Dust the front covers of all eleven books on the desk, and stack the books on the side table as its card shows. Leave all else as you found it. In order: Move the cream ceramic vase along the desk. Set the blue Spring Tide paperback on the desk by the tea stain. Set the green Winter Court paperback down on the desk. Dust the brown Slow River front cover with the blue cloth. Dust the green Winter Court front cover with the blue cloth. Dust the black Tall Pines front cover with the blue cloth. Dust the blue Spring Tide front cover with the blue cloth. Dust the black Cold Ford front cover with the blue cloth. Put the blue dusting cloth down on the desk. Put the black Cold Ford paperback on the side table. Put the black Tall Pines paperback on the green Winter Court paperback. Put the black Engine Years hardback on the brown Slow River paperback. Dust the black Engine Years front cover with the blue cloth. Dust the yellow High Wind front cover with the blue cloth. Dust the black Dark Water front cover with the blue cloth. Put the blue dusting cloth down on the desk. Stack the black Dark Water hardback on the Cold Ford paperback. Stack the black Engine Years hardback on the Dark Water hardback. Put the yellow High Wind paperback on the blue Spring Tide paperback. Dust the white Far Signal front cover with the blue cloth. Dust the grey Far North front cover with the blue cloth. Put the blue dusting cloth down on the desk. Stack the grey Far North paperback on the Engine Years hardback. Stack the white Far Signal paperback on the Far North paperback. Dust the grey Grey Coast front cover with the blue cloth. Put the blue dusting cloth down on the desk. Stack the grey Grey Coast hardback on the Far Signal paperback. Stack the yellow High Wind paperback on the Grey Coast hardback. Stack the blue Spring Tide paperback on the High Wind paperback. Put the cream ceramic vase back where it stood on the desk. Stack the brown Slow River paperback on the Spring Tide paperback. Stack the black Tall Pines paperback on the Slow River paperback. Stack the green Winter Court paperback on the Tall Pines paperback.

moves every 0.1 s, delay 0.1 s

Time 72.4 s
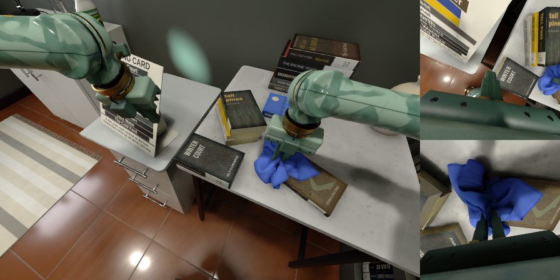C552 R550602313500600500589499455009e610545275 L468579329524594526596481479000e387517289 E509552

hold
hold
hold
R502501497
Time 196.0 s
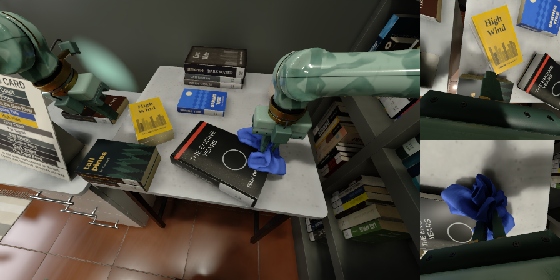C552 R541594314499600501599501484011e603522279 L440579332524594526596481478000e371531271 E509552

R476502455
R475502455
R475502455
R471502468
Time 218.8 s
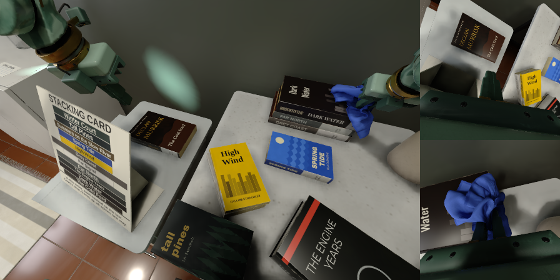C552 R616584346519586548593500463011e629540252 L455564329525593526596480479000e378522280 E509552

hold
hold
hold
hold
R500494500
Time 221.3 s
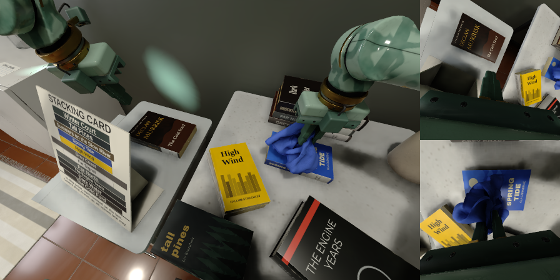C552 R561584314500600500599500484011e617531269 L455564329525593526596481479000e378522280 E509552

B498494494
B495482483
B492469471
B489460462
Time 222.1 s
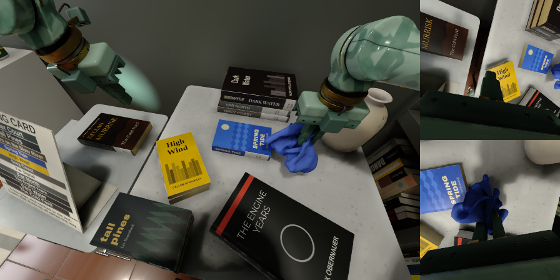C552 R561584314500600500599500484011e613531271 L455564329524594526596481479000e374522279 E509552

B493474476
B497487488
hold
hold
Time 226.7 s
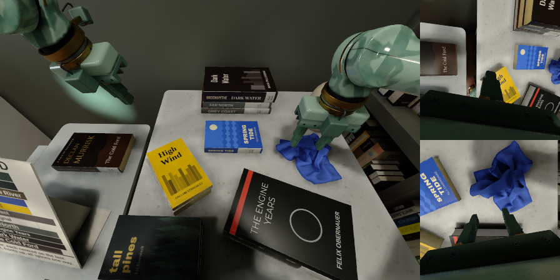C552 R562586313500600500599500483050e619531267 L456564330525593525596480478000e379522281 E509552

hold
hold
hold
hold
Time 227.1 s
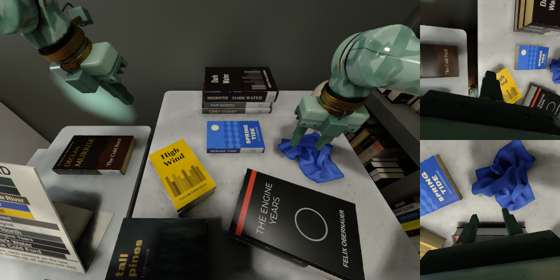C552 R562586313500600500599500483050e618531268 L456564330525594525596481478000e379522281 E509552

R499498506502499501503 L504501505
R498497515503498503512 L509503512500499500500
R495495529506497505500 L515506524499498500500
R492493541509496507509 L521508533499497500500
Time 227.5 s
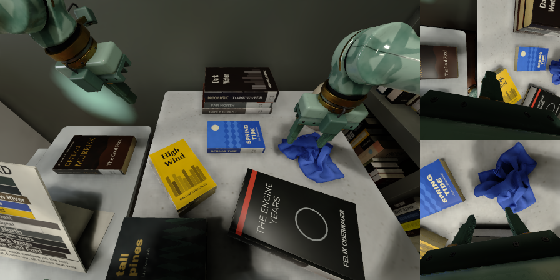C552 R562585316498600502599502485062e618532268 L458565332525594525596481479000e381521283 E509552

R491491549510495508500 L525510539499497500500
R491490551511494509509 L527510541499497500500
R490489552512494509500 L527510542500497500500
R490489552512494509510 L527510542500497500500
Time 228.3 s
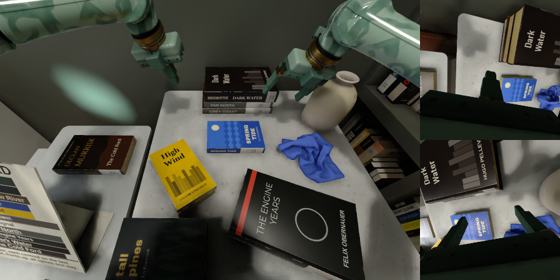C552 R555578357472592528596528504099e604540280 L480574365522595523597480489000e411523306 E509552

R491487550512495508500 L526509541500497500500
R492488546511495507503 L524508537500497500500
R494491534509496506500 L518506528501497500500
R496493522506498504500 L512504518
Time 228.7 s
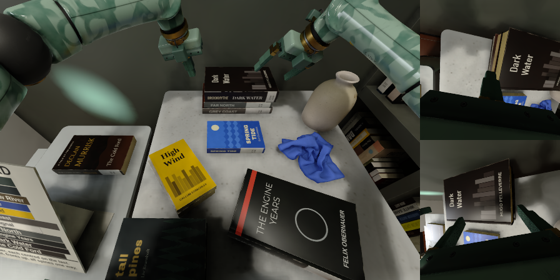C552 R552574377459583538591538516110e590541287 L491578381521595522598480493000e434528312 E509552

R498495511504500502500 L506500509
hold
L500499500
R500499500
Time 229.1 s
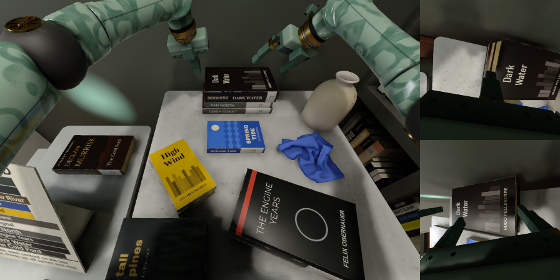C552 R551573383455579541589540520110e585541290 L494579386521595523598480494000e443530313 E509552

hold
hold
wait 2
R500505497 L499506499
R500512496 L498513498
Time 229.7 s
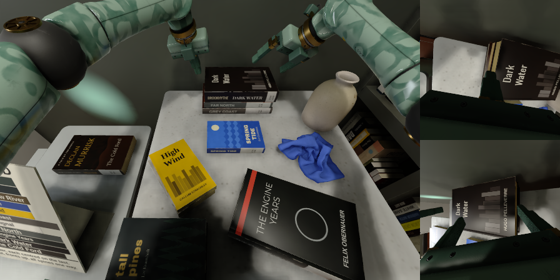C552 R551573383455579542589540520110e585541290 L494579386521595523598480494000e443530313 E509552

R500519496500499500500 L497520498
R500521497 L497522499e496508501
R500522498 L499523499
R500522499 L500522499
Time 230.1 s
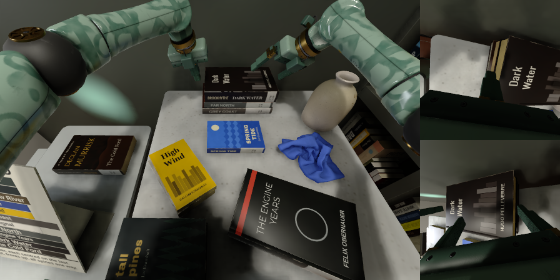C552 R551580382455579541589540520110e587545289 L493587386521595523598480494000e441533313 E509552

R498519499 L502519499
R495514499 L504514499
R493507499 L507507499
R491502499 L509501500500499500500
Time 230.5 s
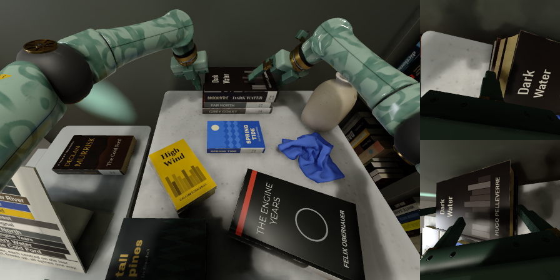C552 R550588382455579541589540520110e586550288 L494595386521595523598480494000e442537313 E509552

R489499499 L510499500
R488499499 L511499499500500500500
R486499499 L512500499
R483498499 L515500499
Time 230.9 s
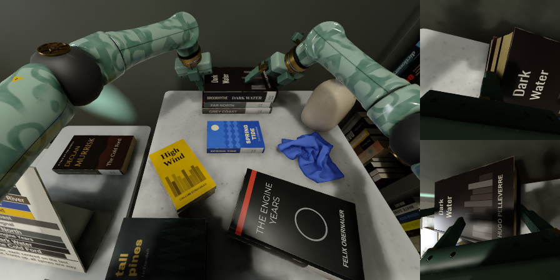C552 R548589382457580542590539519110e585550289 L496596386520595523598481495000e446538313 E509552

hold
R483497498 L515500498
hold
hold
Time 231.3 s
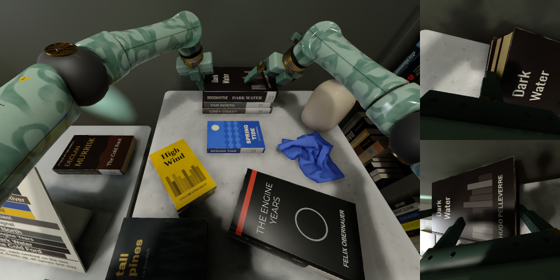C552 R548589383460581543592536517110e585550289 L497596387517596523599483495000e448538313 E509552

R483493497 L514496497
R484490495 L514492495
R485485490 L513487490
R485481484e515497495 L513482484
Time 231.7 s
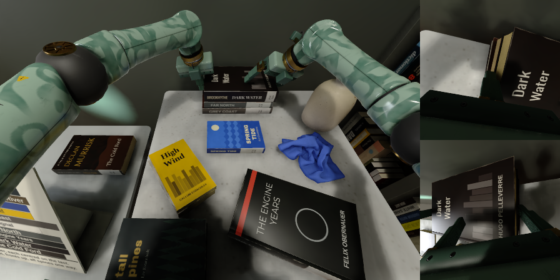C552 R548589382460581542592536517110e586549288 L497595386517596523599484495000e447537312 E509552

R485482483 L512482483
R485487486 L512486486
R485492492 L512491491
hold
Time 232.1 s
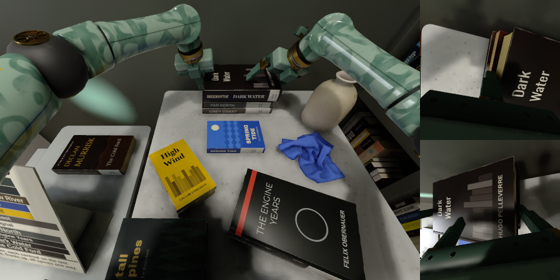C552 R548584377460581543592536517110e592548286 L497591381517596523599484495000e440534313 E509552

L512494496
hold
hold
B499501499
hold
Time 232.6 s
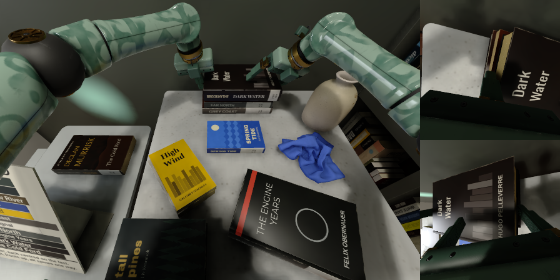C552 R548583377460581542592536517110e593548285 L496591381517596523599484495000e440533313 E509552

B497502499
B496503499
B495504499
B494505499
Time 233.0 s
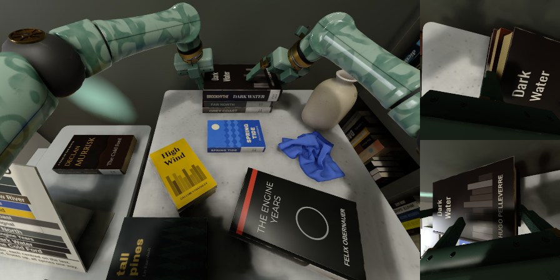C552 R548584377460581542592536517110e592548285 L496591381517596523599484495000e440533313 E509552

B493506499
B492506498
B492506498
B492506498
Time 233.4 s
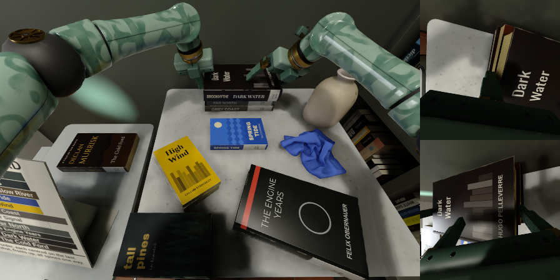C552 R548584377460581542592536517110e593548285 L497591381517596523599484495000e440533313 E509552

B491506498
B491507498
B492507498
B493506498
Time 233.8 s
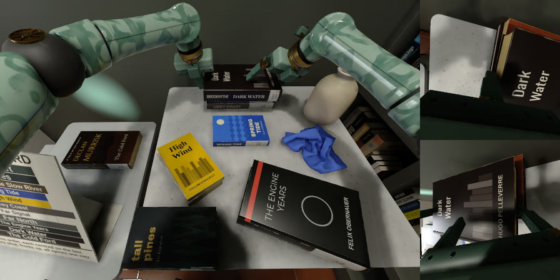C552 R548584377460581542592536517110e592548285 L496591381517596523599484495000e440533313 E509552

B493505498
B494504499
B495504499
B496503499
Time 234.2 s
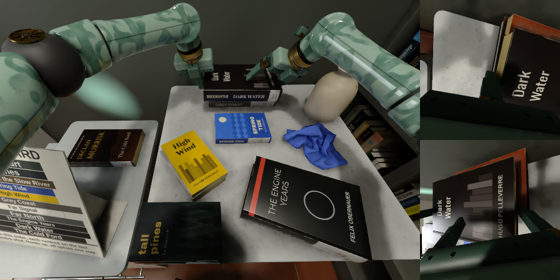C552 R548584377460581542592536517110e593548285 L496591381517596523599484495000e440533313 E509552

B497502499
hold
hold
B499501500
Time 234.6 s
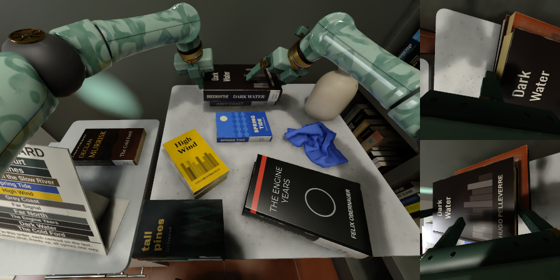C552 R548584377460581542592536517110e593548285 L496591381517596523599484495000e440533313 E509552

B497502500
B496503499
B495504499
B495504499
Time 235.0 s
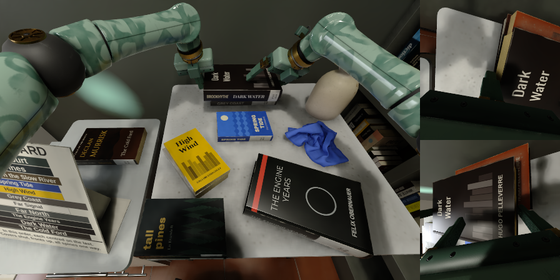C552 R548584377460581542592536517110e593548285 L497591381517596523599484495000e440533313 E509552

B494505498
B493506498
B492506498
B491506498
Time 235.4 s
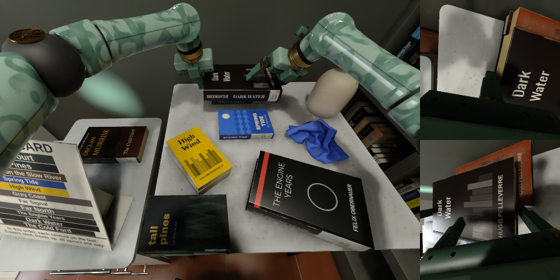C552 R548584377460581542592536517110e592548285 L496591381517596523599484495000e440533313 E509552

B491506498
B492506498
B492506498
B492506498
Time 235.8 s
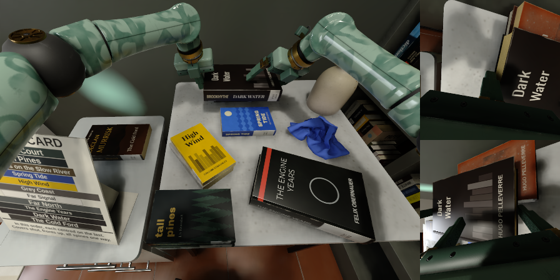C552 R548584377460581542592536517110e593548285 L496591381517596523599484495000e440533313 E509552

B493506499
B494505499
B494504499
B495503499
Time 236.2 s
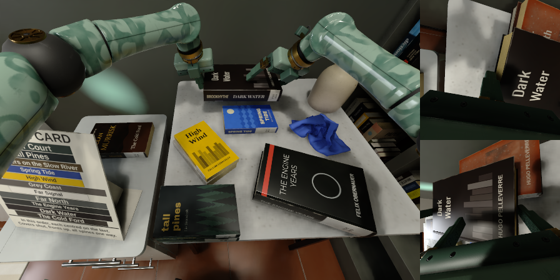C552 R548584377460581542592536517110e593548285 L497591381517596523599484495000e440533313 E509552

B497503499
hold
hold
B498501500
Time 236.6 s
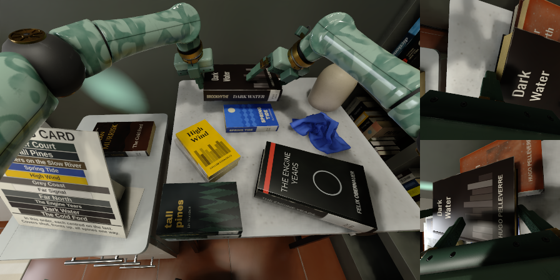C552 R548584377460581542592536517110e593548285 L497591381517596523599484495000e440533313 E509552

B496503499
B495504498
B494505498
B493505499
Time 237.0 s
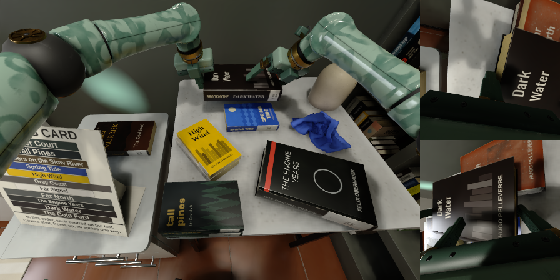C552 R548583377460581542592536517110e593548285 L497591381517596523599484495000e440533313 E509552

B492505499
B493505498
B495504498
hold
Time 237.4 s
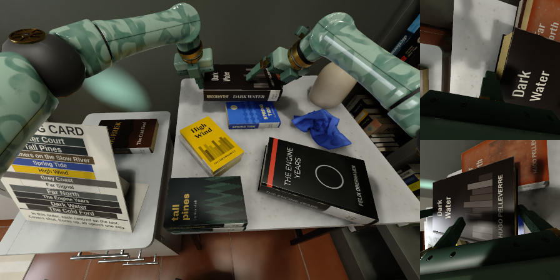C552 R548584377460581542592536517110e593548286 L497591381517596523599484495000e440533313 E509552

B499501500
B499502500
B499503499
B499505499
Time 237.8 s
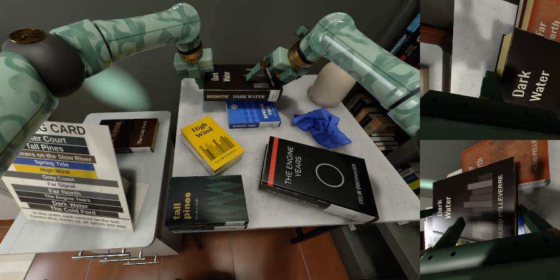C552 R548584377460581542592537517110e592548285 L496591381517596523599484495000e439533313 E509552

B499506499
B498507498
B498508498
B498509497
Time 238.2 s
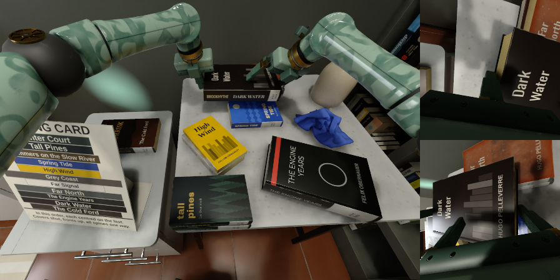C552 R548584377460581542592536517110e593548285 L496591381517596523599484495000e440533313 E509552

B498510497
B497510497
B497510498
B498510498
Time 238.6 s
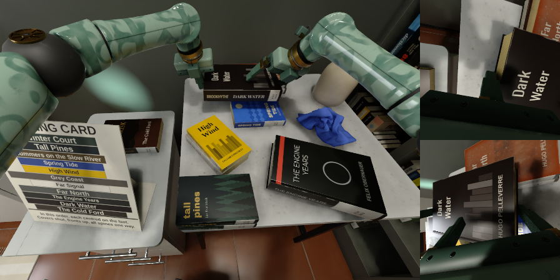C552 R548584377460581542592536517110e592548285 L497591381517596523599484495000e439533313 E509552

B498510497
B498509497
B498508498
B498507498
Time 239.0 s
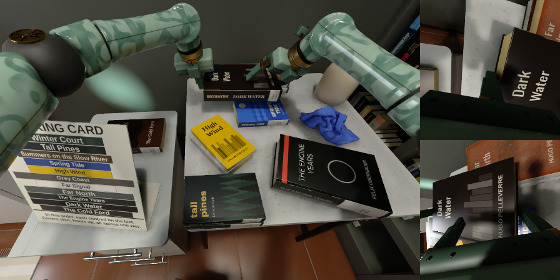C552 R548584377460581542592536517110e593548285 L497591381517596523599484495000e440533313 E509552

B498506498
B499504499
B499503500
hold
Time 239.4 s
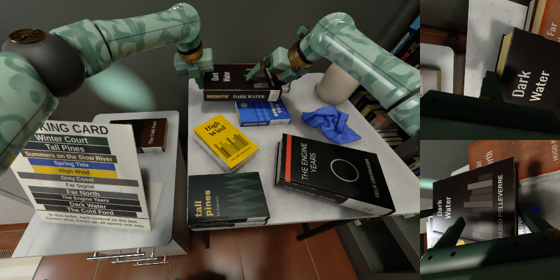C552 R548584377460581542592536517110e593548285 L497591381517596523599484495000e440533313 E509552

hold
B500502499
B499504499
B499505499
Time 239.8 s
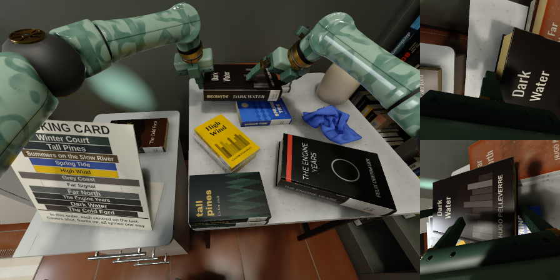C552 R547584377460581542592537517110e592548285 L496591381517596523599484495000e439533313 E509552

B498507498
B498508497
B498509497
B498509498
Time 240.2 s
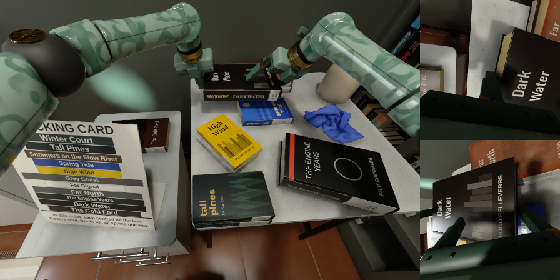C552 R548584377460581542592536517110e593548285 L496591381517596523599484495000e440533313 E509552

B498510498
B497510498
B497510497
B497510497
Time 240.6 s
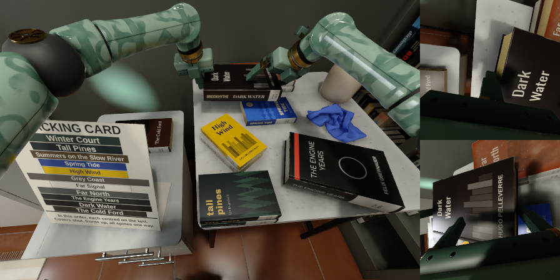C552 R548584377460581542592536517110e593548285 L496591381517596523599484495000e440533313 E509552

B498510497
B498509498
B498508498
B498507498
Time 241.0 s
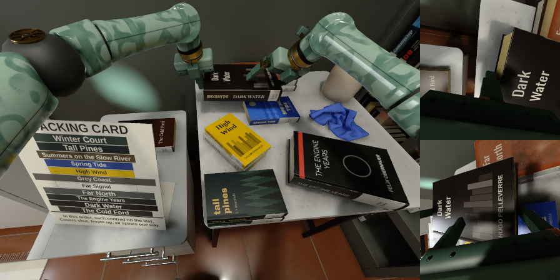C552 R548584377460581542592536517110e593548285 L497591381517596523599484495000e440533313 E509552

B499505498
B499504499
hold
hold
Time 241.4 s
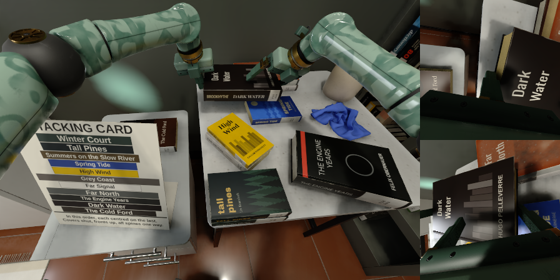C552 R548584377460581542592536517110e593548285 L496591381517596523599484495000e440533313 E509552

B500501500
B499503499
B499504499
B499505499
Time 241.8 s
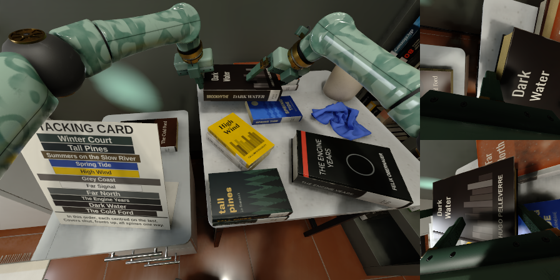C552 R548584377460581542592537517110e592548285 L496591381517596523599484495000e439533313 E509552

B499507498
B498508497
B497509498
B497510498
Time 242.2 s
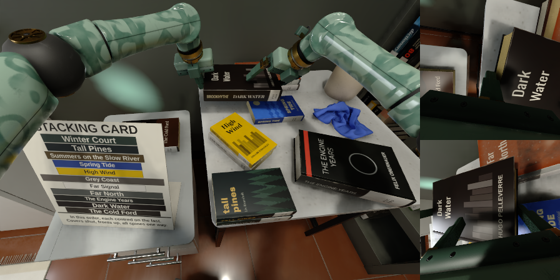C552 R548584377460581542592536517110e593548285 L496591381517596523599484495000e440533313 E509552

B498510497
B498510497
B497510497
B497510497
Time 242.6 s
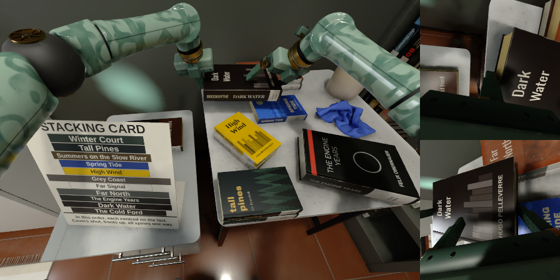C552 R548584377460581542592536517110e593548285 L496591381517596523599484495000e440533313 E509552

B498510498
B498509498
B498507498
B498506498
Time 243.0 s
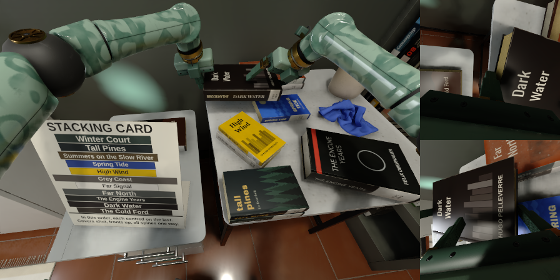C552 R548584377460581542592536517110e592548285 L497591381517596523599484495000e440533312 E509552

B499505499
B499504499
hold
hold
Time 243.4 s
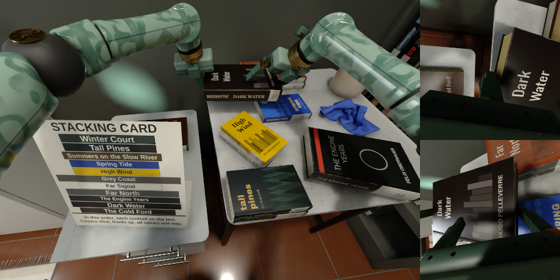C552 R548584377460581542592536517110e593548285 L497591381517596523599484495000e440533313 E509552

B500501500
B500503499
B499505499
B498506499
